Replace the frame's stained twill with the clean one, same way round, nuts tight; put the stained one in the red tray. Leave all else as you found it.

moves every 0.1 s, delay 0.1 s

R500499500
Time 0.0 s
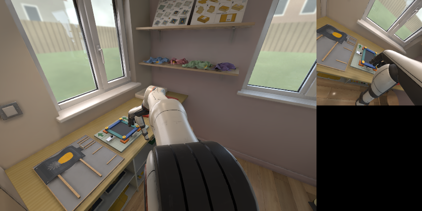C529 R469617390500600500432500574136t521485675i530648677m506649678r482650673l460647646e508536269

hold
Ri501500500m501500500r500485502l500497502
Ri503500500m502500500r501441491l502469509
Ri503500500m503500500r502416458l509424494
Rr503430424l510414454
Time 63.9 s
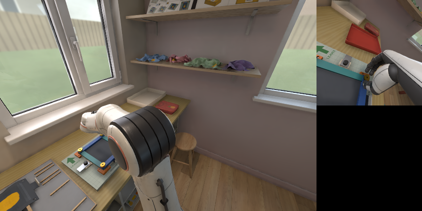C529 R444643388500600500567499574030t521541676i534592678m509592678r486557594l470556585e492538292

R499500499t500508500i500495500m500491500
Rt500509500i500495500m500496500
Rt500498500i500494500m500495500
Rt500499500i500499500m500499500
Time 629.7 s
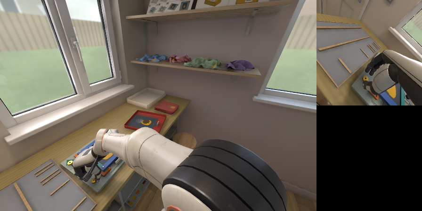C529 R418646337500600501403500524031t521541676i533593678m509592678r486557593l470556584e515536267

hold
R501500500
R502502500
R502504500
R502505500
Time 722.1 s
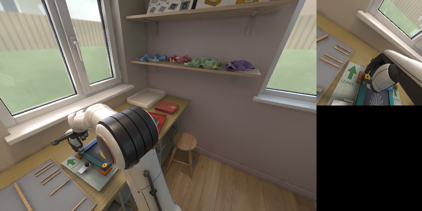C529 R382642377499600499422500563017t521547676i533586678m509585678r485561579l469560572e484541297

hold
R501499500500508499500t502513496i499495498m500491496r500501500
R501499499500516500500
R501499498501519500500t502514496i499494498m499490496
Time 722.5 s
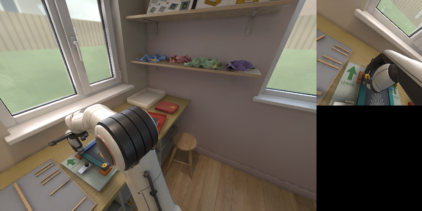C529 R382642377500600499428501569017t521547676i533585677m509585678r486561579l469560572e484541296

R500499499501521500500
R500499499501522499500
R501499500500522499500
R501499500500526499500
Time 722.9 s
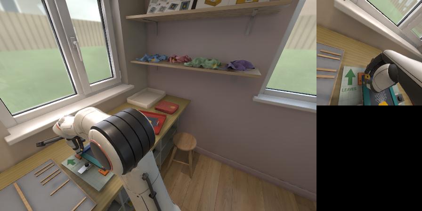C529 R382642376500600500453500588016t522547676i533585677m508584678r486561579l469560572e481541294

R501499500501534499500
R501499499501540499500
R501500500501544499500
R501500500500545499500
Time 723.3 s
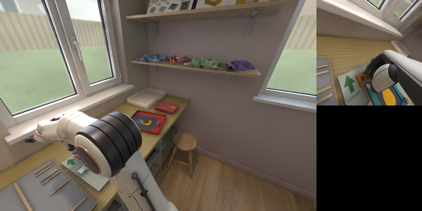C529 R382642377499600500496500600016t522547676i534585677m508584678r486561579l469560572e474544295

R501499500500544498500
R501499499500543498500t500514496m500491496
R501500499500540499500
R501500499499536499500
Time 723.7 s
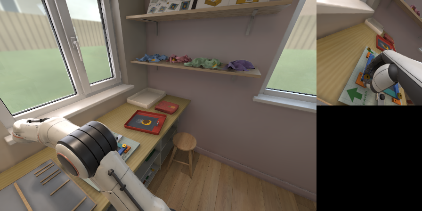C529 R383642377499600501565500576016t522547676i534585677m508584678r486561579l469560572e454559303

R502500500499535499500
R502500500499526499500
hold
R502500499499502500500
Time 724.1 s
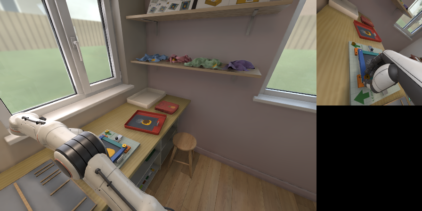C529 R383642376500600501591499541016t522547676i534585677m509584678r486561579l469560572e445571309

R502499499499500500500
hold
hold
Rt500507498i500497499m500496498
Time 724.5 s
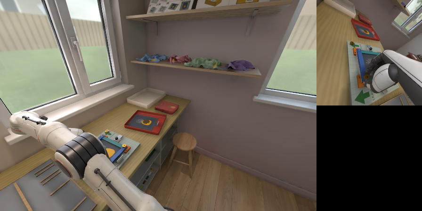C529 R383642376500600500591500541018t522546676i534585677m509584678r486561579l469560572e445571309

Rt500499500i500501500m500501500
hold
Rt500499500i500502500m500502500
R501500499500496500500t500498500i500502500m500502500
R500501499500491500500t500497500i500504500m500503500
R501500500500481500500t499492500i500508500m500510500r500499502l500499502
R501499500500470500500t500494500i500508500r500497509l501497508
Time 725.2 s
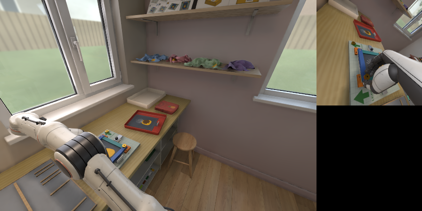C529 R382643376501600500588499547023t522543676i534588677m509587678r486561579l469560572e446569308

R501498499500463501500t500496500i500504501r500498506l501498505
R501498499500460501500t500499500r500496506l501498508
R501498499500459501500r500497505l501499506
R501498499500458501500
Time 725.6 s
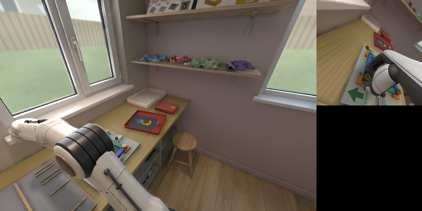C529 R382643376501600500546500589037t521537676i534595678m509596678r486557588l469556580e462551299

R502498500500457502500r500500503
R502497500500456502500i500501500r500501502l500500501
R502497500501461502500r500501502
R502498500500468502500r500501502
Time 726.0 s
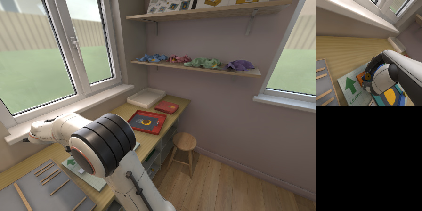C529 R382643376502600500483501599037t521537676i534595678m509596678r486556592l470556584e477543295

R502498500500472502500
R502498500500473502500
R502498501500476501500
R502498502500479501500
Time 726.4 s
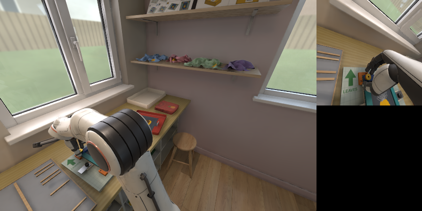C529 R382643376501600500443501582038t521537676i534596678m509596678r486557594l469556584e482541295

R501498501500481501500
R502498501500482501500
R502498501499481501500
R502499501499480501500
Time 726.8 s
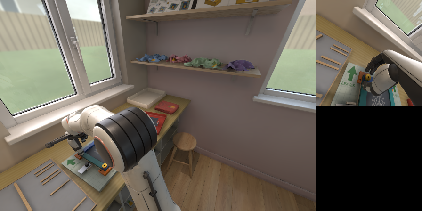C529 R382643376501600501422500562038t521537676i534596678m509596678r486557594l469556584e484541297

R501499501499480501500
R501499500499480501500
R501499500499479501500
R500498501499479501500
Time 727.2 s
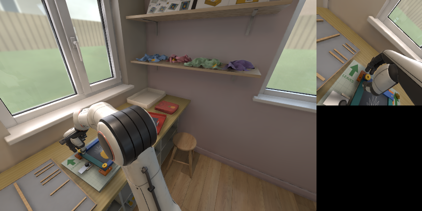C529 R382643376501600501408501539038t521537676i534596678m509596678r486557594l469556584e483542300

R501499501499476501500
R501499500499471501500
R501499500499468501500
R501499500499466500500
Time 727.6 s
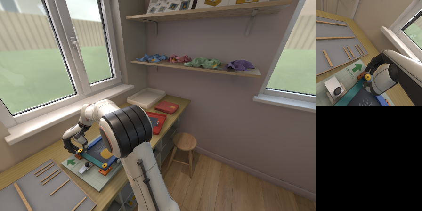C529 R382643376500600501400500496038t521537676i534596678m509596678r486557594l469556584e479547310

R501500500499461500500
R501500501499458500500
R501500501498459500500
R501500500498461499500
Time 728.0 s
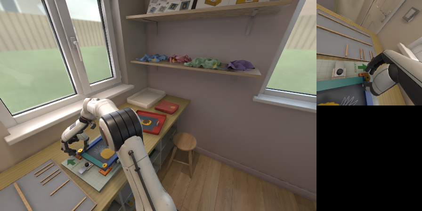C529 R382643376499600502419500441038t521537676i534596678m509596678r486557594l469556584e469559323

R501500500499464499500
R501500500499478499500
hold
R501499499
